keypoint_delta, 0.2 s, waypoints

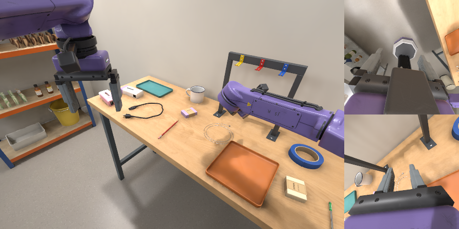R 291 382 584, 50 62 60, 49 37 -79, 40. L -182 217 349, 0 100 0, 100 0 6, 94. Camera 545, 0 57 82, 100 0 0

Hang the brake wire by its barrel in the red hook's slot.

R487514517502540463472533463 L500500500
